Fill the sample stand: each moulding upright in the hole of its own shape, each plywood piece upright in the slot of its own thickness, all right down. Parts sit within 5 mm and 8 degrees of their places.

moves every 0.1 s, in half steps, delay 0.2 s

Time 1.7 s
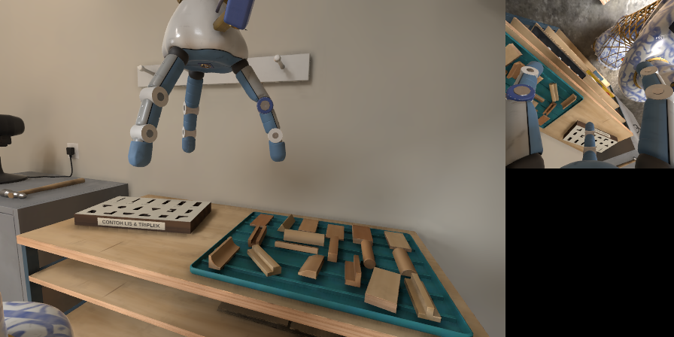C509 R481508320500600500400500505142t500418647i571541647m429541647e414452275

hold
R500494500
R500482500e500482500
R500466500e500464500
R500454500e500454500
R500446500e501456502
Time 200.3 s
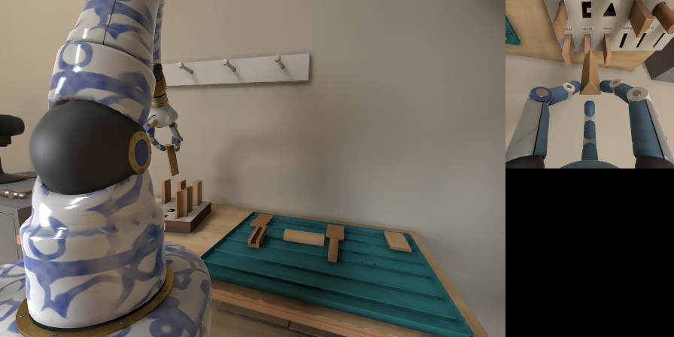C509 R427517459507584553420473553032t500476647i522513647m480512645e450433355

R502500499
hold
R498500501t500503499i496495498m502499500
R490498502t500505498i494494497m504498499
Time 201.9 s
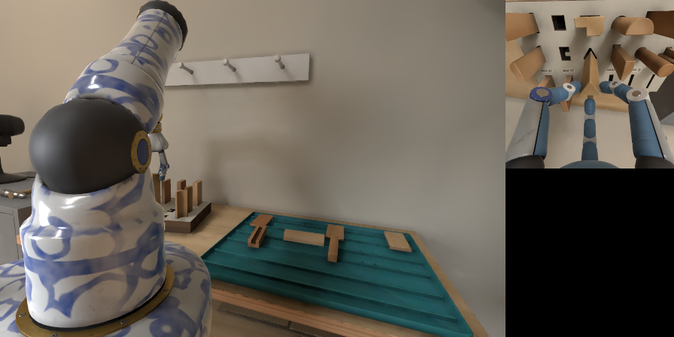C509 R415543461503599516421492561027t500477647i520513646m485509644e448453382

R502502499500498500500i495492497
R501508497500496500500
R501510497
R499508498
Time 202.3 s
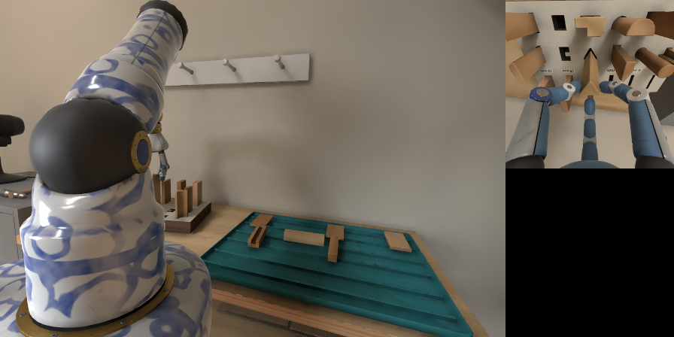C509 R415543461503599517420492560027t500477647i521513646m485509644e448453382

R500508500
R500508500
R502506499
R502506499
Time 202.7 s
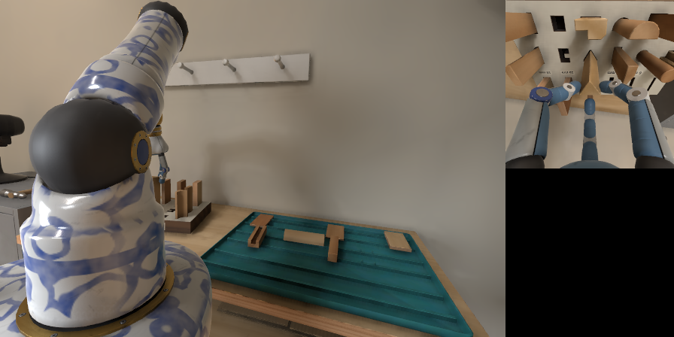C509 R415545460502599517420492559027t500477647i521513646m485509644e449454383

R500508500
R500510500
R500510500
R500510500
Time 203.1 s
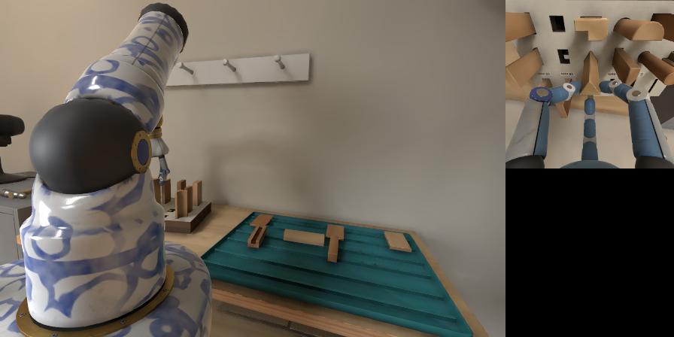C509 R415547460502599517420492559027t500477647i521513646m485509644e449454383

R500510500
R500510500
R502510499
R502510499
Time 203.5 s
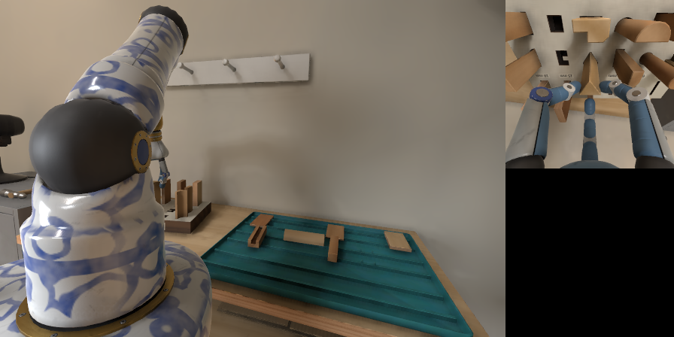C509 R415549460502599517420492559027t500477647i521513646m485509644e448455384

R500510500
R499510498
R499508498
R500498500
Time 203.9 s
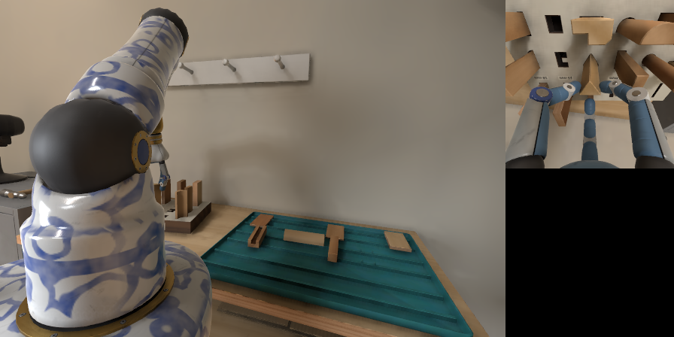C509 R415552460502599517420492559027t500477647i521513646m485509644e448456384

hold
hold
hold
hold
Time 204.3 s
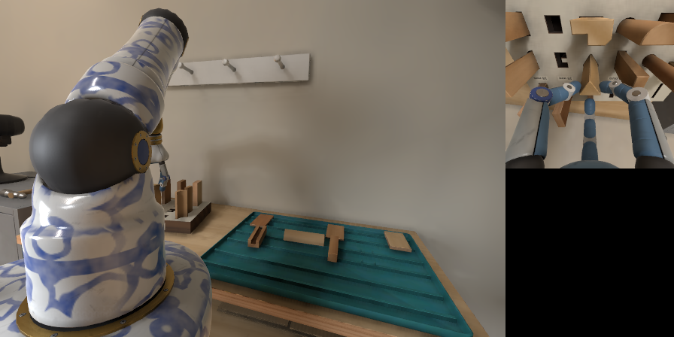C509 R415552460502599517420492559027t500477647i521513646m485509644e448456385

R500500500
Ri496494498
Rt500502499i498497499
Rt500499500i501500500
Ri501500500m499501500
Rt500498500i501501500m498501500
Rt500498500i502501500m497502500
Rt500497500m497502500
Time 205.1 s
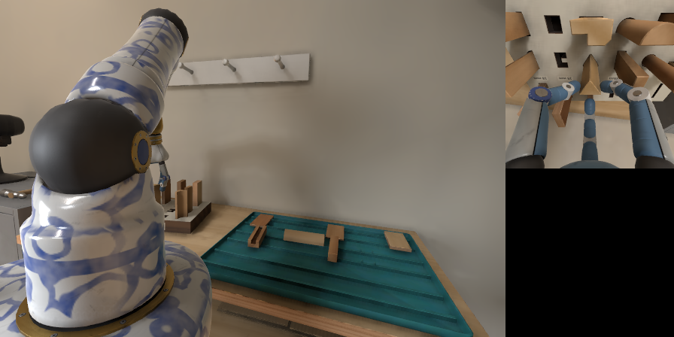C509 R415552460502599517420492559029t500475647i522514646m485509644e448456385

Rt500498500m498501500
Rm496502501
R500480500500502500500i500499500
R501454497500506500500t500499500m496502501
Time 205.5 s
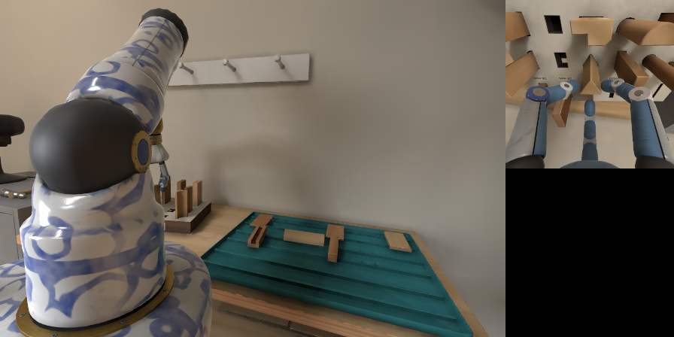C509 R415552460502599517420492559035t500472647i524515646m482511644e448456385

R523442482497526503500t500497500i503501500m495503501
R552444464495548509500m495503501
R572462454494564511500
R577484450494570511500m497502501
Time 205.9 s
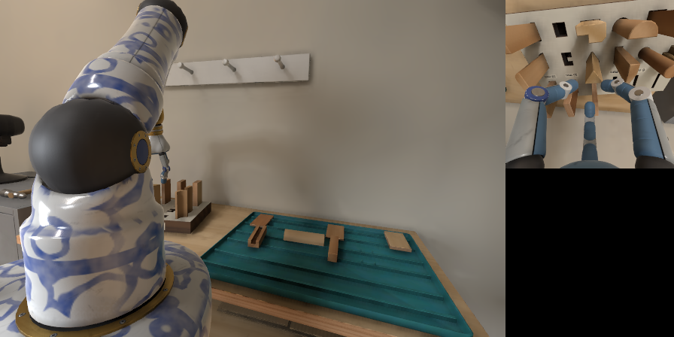C509 R418543458503599515429491569040t500471647i525514646m477513645e449452381

R573498451491570510500
R568502454490570508500
R565502457490572506500
R561500458491572506500
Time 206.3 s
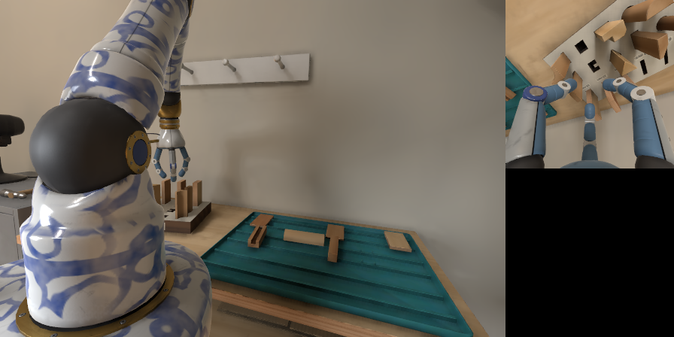C509 R434539448501600510472491596045t500469647i527515646m474515646e455443372

R560500461491570506500
R558502462491570504500
R556502462491570504500
R556500462490570502500
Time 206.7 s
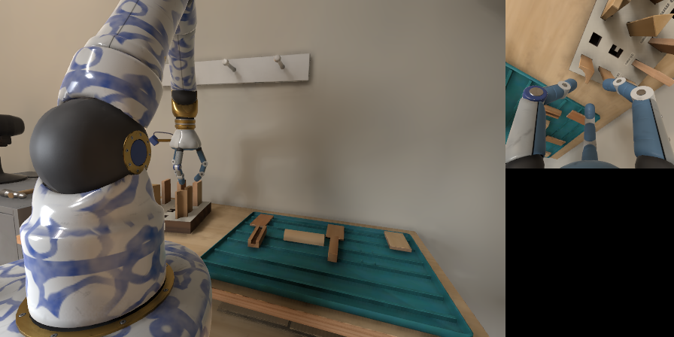C509 R446540439500600504525496597045t500469647i527515646m474515646e457439366

R556500462491570499500
R556502462491570499500
R554500463491570499500
R556500462490570497500
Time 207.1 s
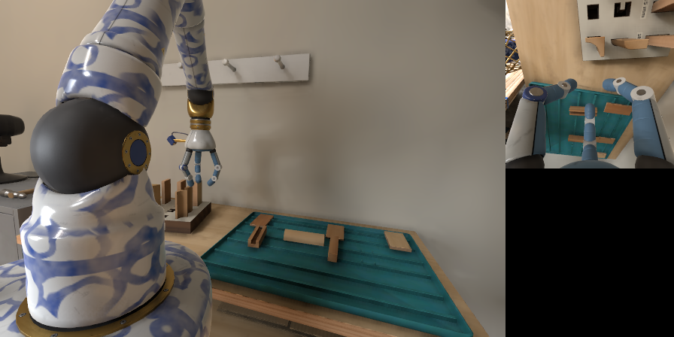C509 R458540430499600498570502572045t500469647i527515646m474515646e458437362

R558500462490568496500
R558500462490568496500
R559502459490570496500
R561502458489570494500
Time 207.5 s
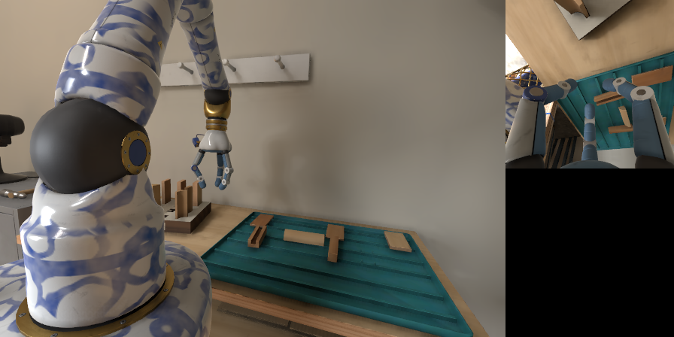C509 R470540422498600492596504527045t500469647i527515646m474515646e459435359

R565500457488570492500
R568502455488570492500
R573510451489568489500
R576524448489568489500
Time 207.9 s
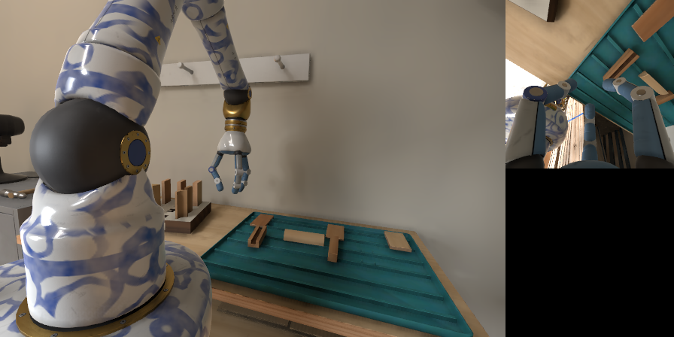C509 R484540413496599486597500475045t500469647i527515646m474515646e461435358

R558556462490556491500
R529594482493538492500e526534550
R509600494495520493500
R501578497499508496500
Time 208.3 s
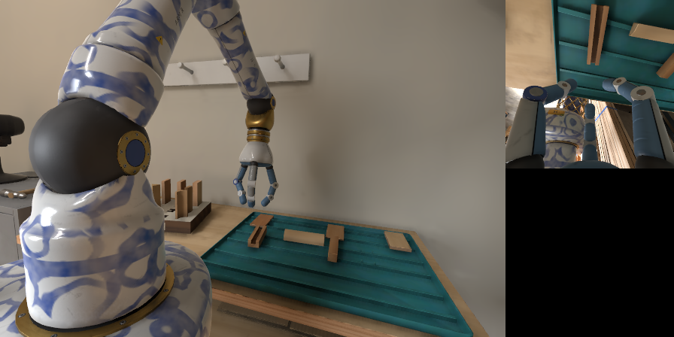C509 R497549404495598480576491436045t500469647i527515646m474515646e465437360

R499542498
R498516501
hold
hold
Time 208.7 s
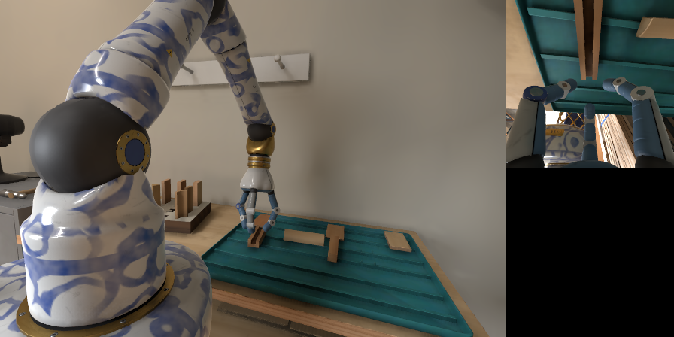C509 R498563403495598479572489431045t500469647i527515646m474515646e469443369

R500512500
R500526500501500502500
R500536500
R502538499
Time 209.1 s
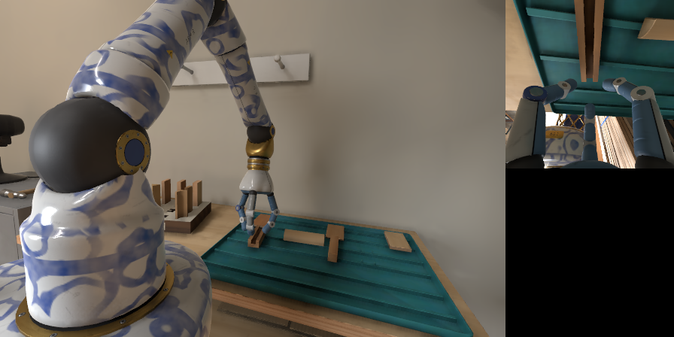C509 R498565403495598479572489431045t500469647i527515646m474515646e469444370

R499532498
R500524500
R500512500
R500504500
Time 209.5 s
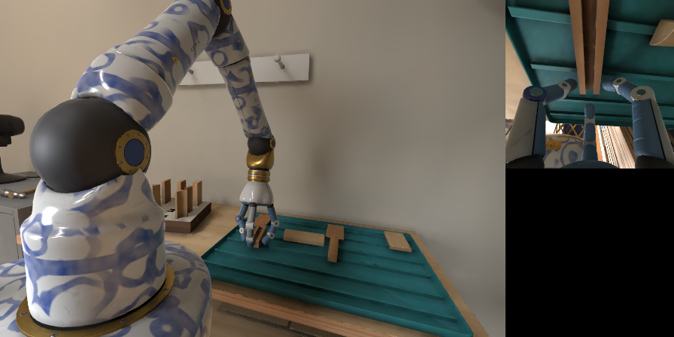C509 R498573403495598479572489431045t500469647i527515646m474515646e471448374

hold
Rt500503500i498499500m502499500
Rt500505500i496498500m504498500
R500500500t500505500
Rt500505500i496498500m504497500
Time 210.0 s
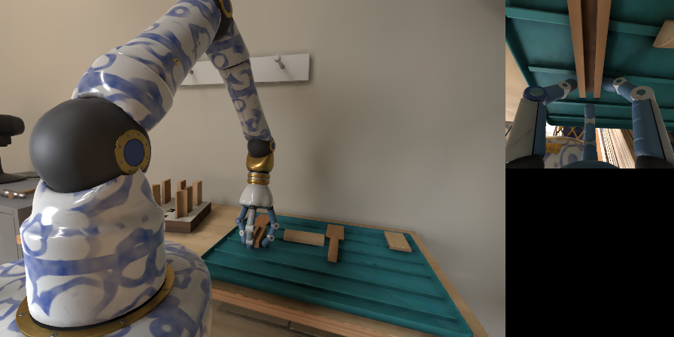C509 R498574403495598480572489431042t500472647i525515646m475515646e471449375

Rt500504500i496498500m504497500
Rt500502500i499499500m501499500
Rt500502499i497498499m502499499
Rt500504499i496496499m503498499
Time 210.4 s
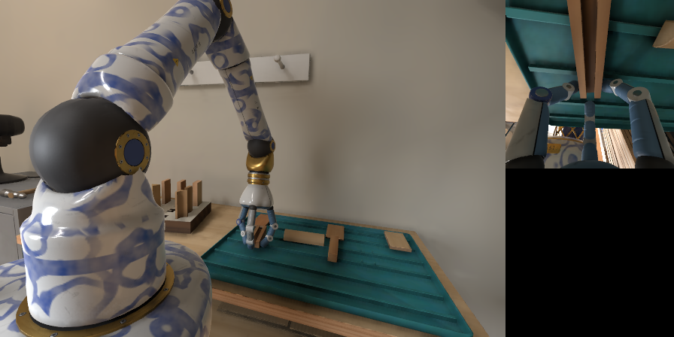C509 R498574403495598480572490431033t500476647i522514647m479512646e471449375

hold
hold
R500486500
R500472500504500499500i497497498
R500458500512500497500
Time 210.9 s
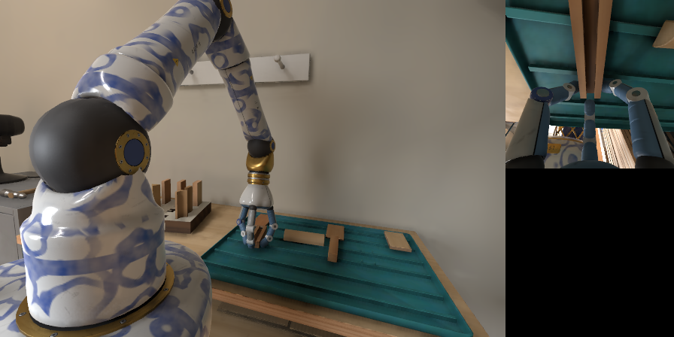C509 R498573403495598480572489431030t500477647i521513647m482510645e471449375

R501450504517500495500
R503448514526502494500
R505452524529500493500
R508458531529500493500
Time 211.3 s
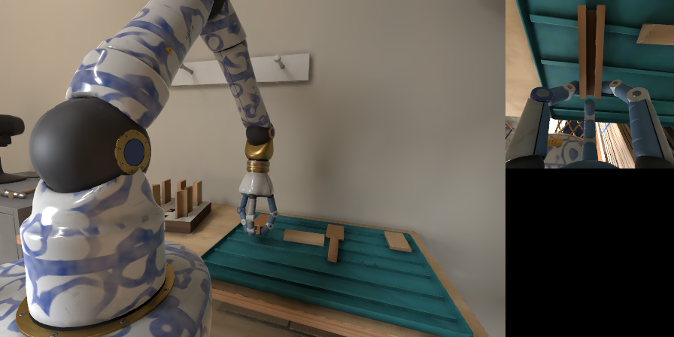C509 R498563405498600492571496430030t500477647i521514646m482510645e468440365

R509460533527500493500
R507458527520500496500
R506454519514500497500
R503456512
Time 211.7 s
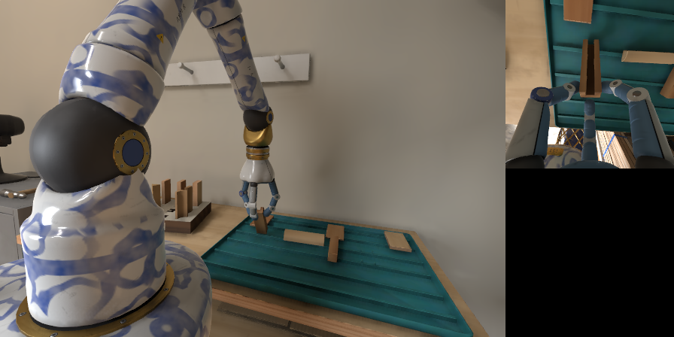C509 R500555411503599510571505430030t500477647i521514646m482510645e467435358

R502464506
R501480502i498495499
hold
hold
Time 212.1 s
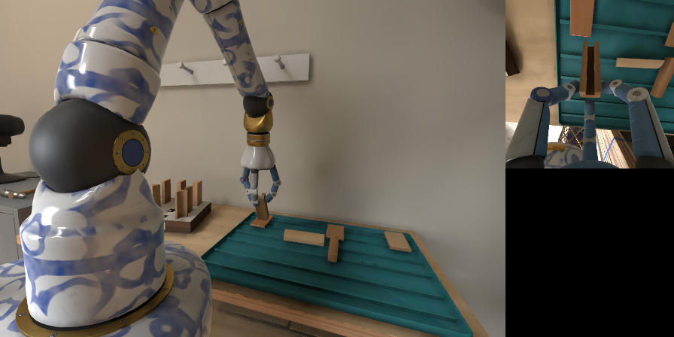C509 R500547414504599514572507431030t500477647i521514646m482510645e465432352

hold
hold
R493486505t500505498i495495498m502499499
R483472516499498498500t500507497i492493497m504498498
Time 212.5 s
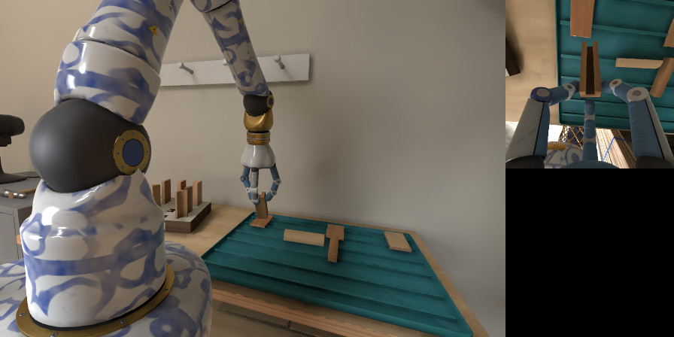C509 R500547414504599514572507431030t500477647i522513647m482510645e465432352

R460456533497484493500m505497498
R440446550494466485500t500507497i491492496
R431444558490452480500i492492496
R428450557487446477500
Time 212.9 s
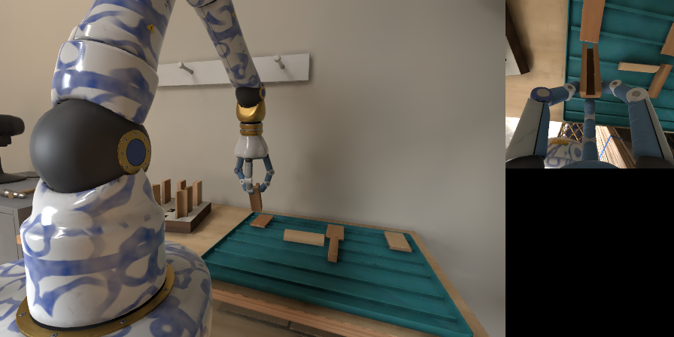C509 R493538420507599513580502440026t500478646i520514647m486508644e460431351

R428456552484442476500
R431460547481442475500i494491497
R433462542480442478500
R434464539478442478500
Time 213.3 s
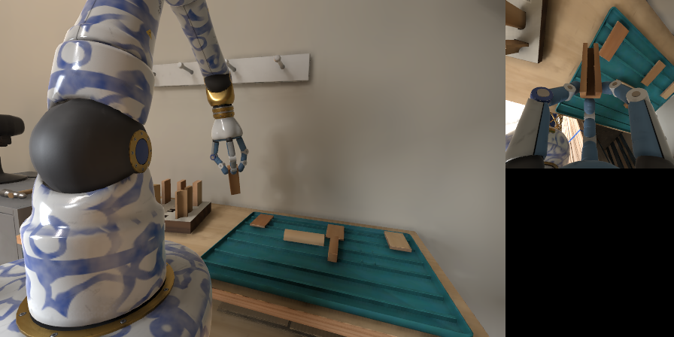C509 R480529430519598508595484473025t500478646i520514646m487507643e455431353

R436466539475442480500
R435466537473444481500
R432466536471444481500
R427468533471444481500
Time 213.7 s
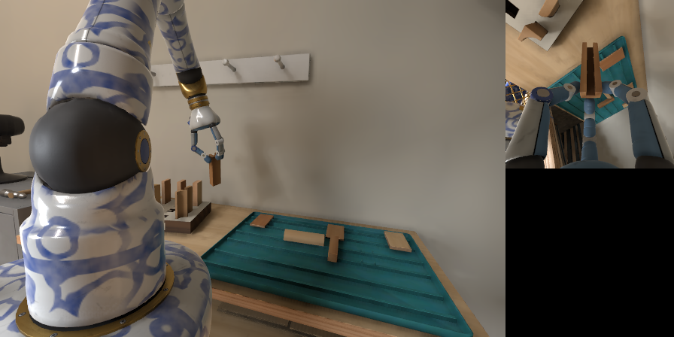C509 R466522438532595502593468518025t500478646i520514647m487507643e449435359

R417474535469446482500
R410484538467448483500
R403510537468454485500
R404540534474464489500i493490496
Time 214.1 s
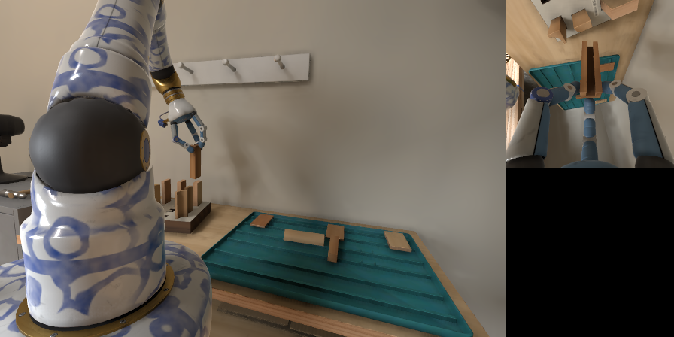C509 R450515446545589497572466560025t500478646i520514647m487507643e441441369

R428574524484480493500
R456594513495492498500e477552535
R481584506e492532523
R494558502
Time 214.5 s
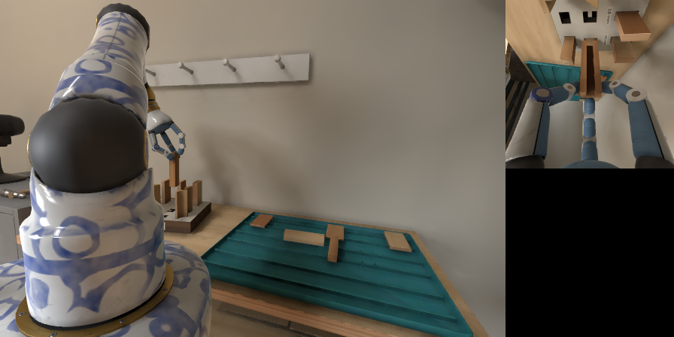C509 R433525452553585493555473579025t500478646i521513647m487507643e430456381

R498530501
hold
hold
hold
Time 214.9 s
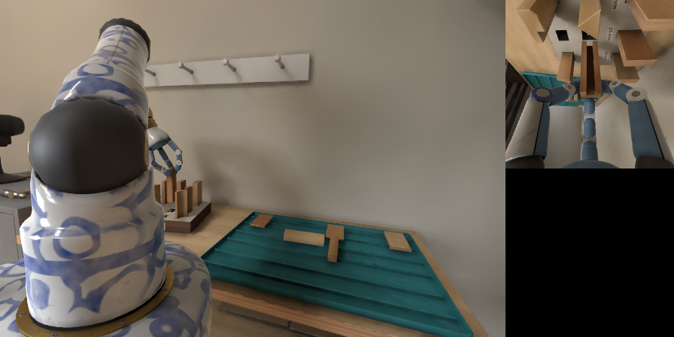C509 R431536453552585493554473579025t500478646i521513647m487507643e429461385

R502512499501498502500
R499524498501496502500
R499530498501496502500
R499528498501496502500
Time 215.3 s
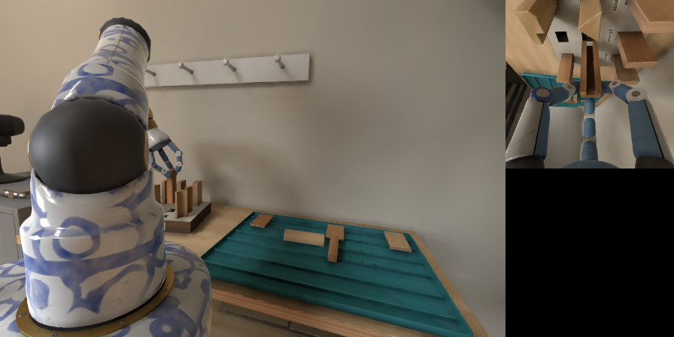C509 R431539453552585494554473580025t500478646i521513647m487507643e429461385

R500518500
hold
hold
hold
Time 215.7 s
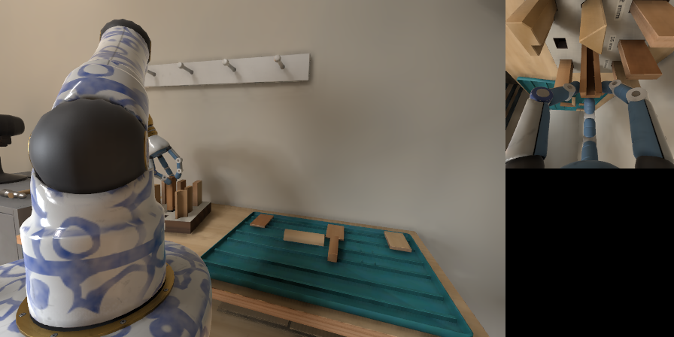C509 R431543453551586496552473581025t500478646i521513647m487507643e429461385

hold
R502502499
R502504499
R500506500
R500506500
R500506500
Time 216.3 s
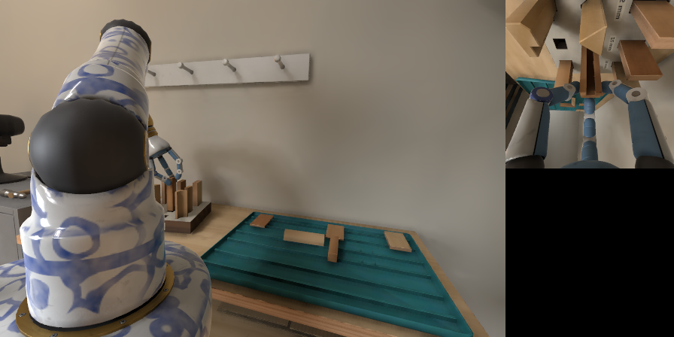C509 R431544453551586496552473581025t500478646i521513647m487507643e429461385

R500506500
R500508500
R500510500
R500510500
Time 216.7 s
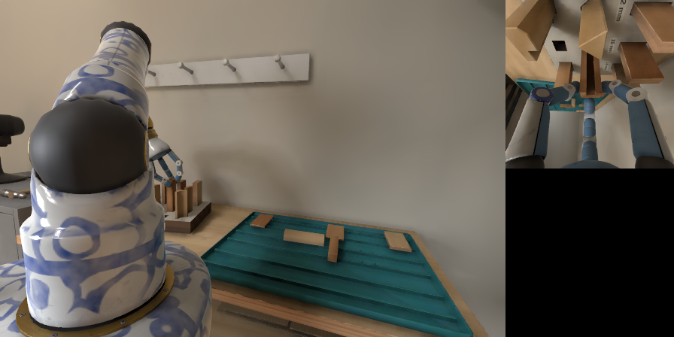C509 R431545453551586496552473581025t500478646i521513647m487507643e429462385

R500510500
R500510500
R500510500
R499510498
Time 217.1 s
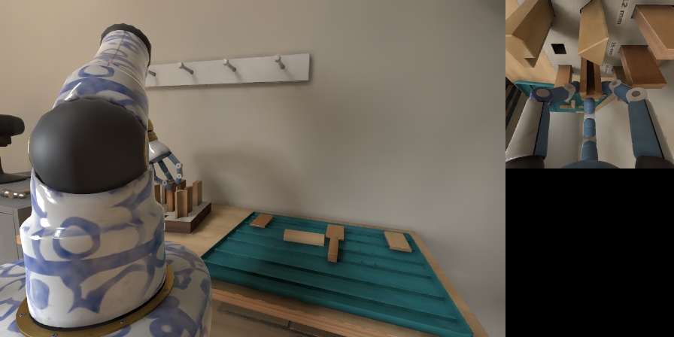C509 R431548453551586496552473581025t500478646i521513647m487507643e428463386

R501510497
R502510499
R500510500
R500506500
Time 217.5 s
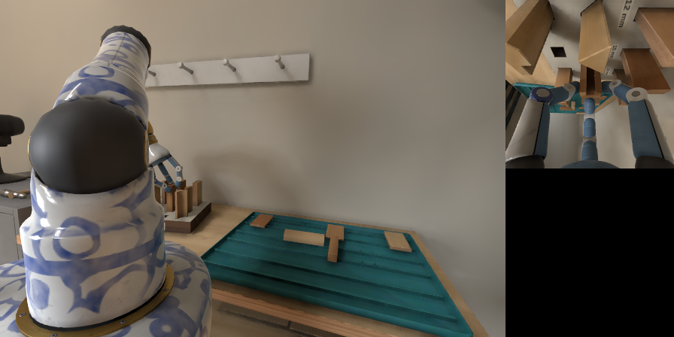C509 R431550452551586496552473581025t500478646i521513647m487507643e428464386

R500498500
hold
hold
hold
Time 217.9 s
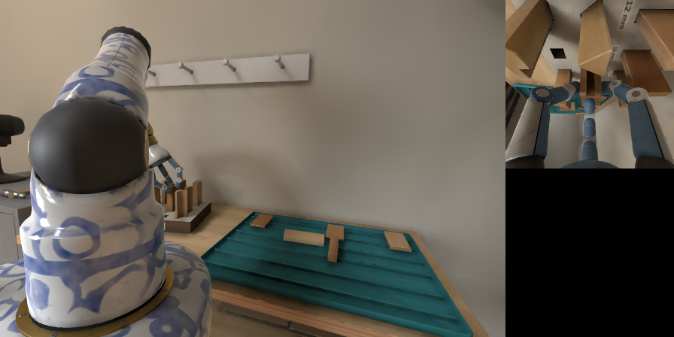C509 R431550452551586496552473581025t500478646i520513646m487507643e428464387

R500500500
hold
Rt500505499i494493497
Rt500502499i498496499
Rt500499500i501500500
Ri501501500m499501500
Rt500498500i502501500m498501500
Rt500498500i502501500m497502500
Rt500497500i503501500m497502501
Rm497502501
